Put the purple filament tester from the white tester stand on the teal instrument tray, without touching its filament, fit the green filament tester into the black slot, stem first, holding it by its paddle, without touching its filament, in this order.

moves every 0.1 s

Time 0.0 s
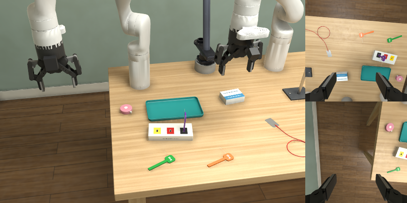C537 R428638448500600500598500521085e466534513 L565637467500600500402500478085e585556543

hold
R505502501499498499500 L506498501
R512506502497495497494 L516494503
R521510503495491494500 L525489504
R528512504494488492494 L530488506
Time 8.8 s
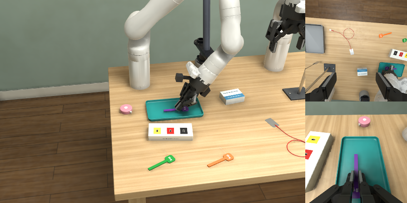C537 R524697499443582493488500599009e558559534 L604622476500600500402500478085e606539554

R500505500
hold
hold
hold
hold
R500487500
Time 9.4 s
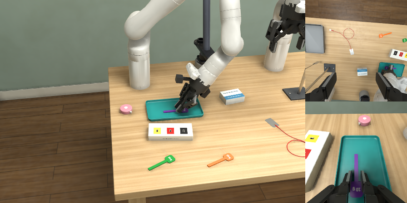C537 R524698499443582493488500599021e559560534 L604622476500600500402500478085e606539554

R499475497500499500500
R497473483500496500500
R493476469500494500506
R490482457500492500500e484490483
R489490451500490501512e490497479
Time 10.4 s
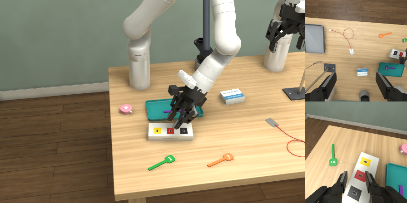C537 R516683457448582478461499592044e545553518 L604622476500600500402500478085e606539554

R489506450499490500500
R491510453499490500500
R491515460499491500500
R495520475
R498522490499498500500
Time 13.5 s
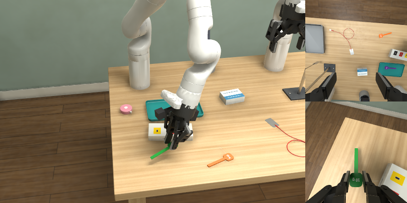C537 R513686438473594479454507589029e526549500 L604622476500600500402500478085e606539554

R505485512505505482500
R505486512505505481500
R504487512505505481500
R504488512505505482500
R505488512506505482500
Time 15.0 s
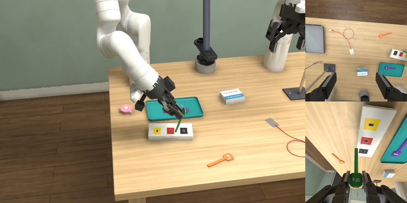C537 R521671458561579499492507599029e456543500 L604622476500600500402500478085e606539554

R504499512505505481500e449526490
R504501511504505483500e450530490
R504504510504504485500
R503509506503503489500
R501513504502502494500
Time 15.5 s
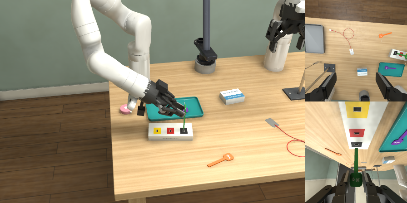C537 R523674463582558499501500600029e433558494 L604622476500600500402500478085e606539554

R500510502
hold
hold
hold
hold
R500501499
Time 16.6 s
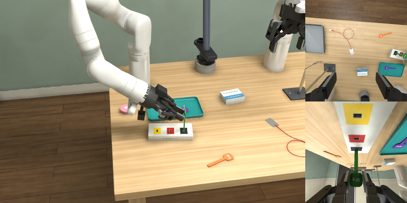C537 R523678463582557499500501600029e429563491 L604622476500600500402500478085e606539554

hold
hold
hold
hold
hold
R500496500
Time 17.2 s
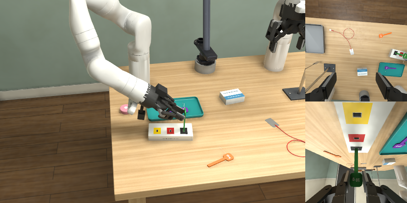C537 R523677463582557499501501600029e430562491 L604622476500600500402500478085e606539554

R501492500500500501500
hold
hold
R500500500
hold
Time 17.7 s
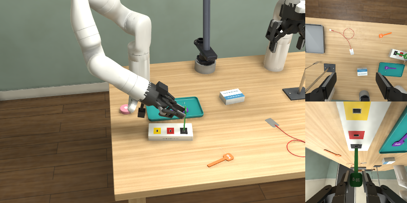C537 R523675463582558499501500600029e431560492 L604622476500600500402500478085e606539554

hold
hold
R499502500500500499500
R498504500500501498500
R499505500
R500505500
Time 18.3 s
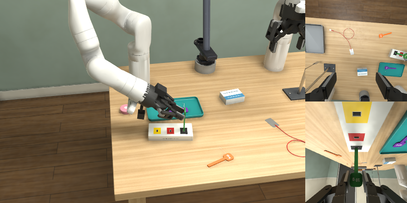C537 R523676463583556499501500600029e429562492 L604622476500600500402500478085e606539554

R500505500
R500505500
R500505500
R500505500
R500505500
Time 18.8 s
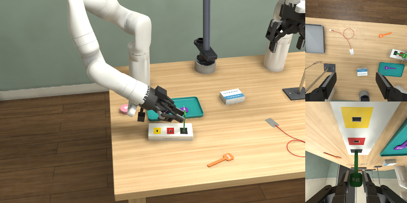C537 R522679463583556499501500600029e428565490 L604622476500600500402500478085e606539554

R500505500
R500505500
R500505500
hold
hold
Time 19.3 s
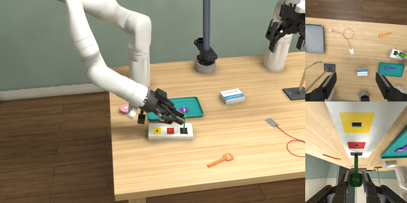C537 R523681463583556499501500600029e427568488 L604622476500600500402500478085e606539554

hold
R500500500500500500517
hold
hold
hold
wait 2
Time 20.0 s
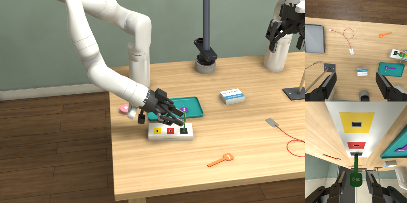C537 R523681463583556499501500600046e427568488 L604622476500600500402500478085e606539554

R495500500
R488500501
R480498500
R476493501
R474486501
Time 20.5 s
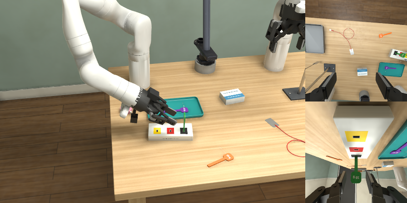C537 R514680464582557498502501600046e425565492 L604622476500600500402500478085e606539554

R477477501
R480475501500500500500
R485480501
R491487500
R497494500
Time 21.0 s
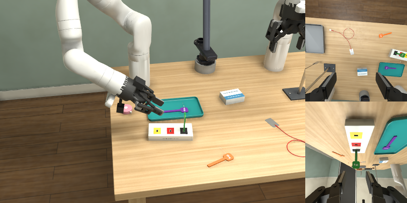C537 R505669464582557498502501600046e428555502 L604622476500600500402500478085e606539554

hold
hold
hold
R500500500
hold
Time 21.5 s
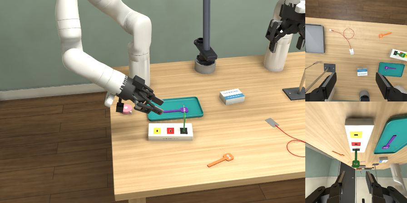C537 R505669464583556498502501600046e428555502 L604622476500600500402500478085e606539554

hold
hold
hold
hold
hold
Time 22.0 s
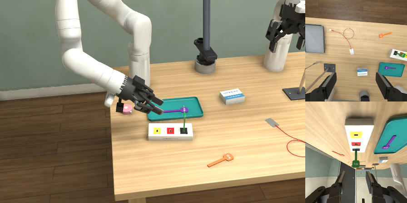C537 R504669464583556498502501600046e428555502 L604622476500600500402500478085e606539554

hold
hold
hold
hold
hold
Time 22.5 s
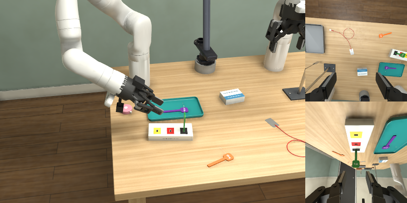C537 R504669464583556498502501600046e428555502 L604622476500600500402500478085e606539554

done
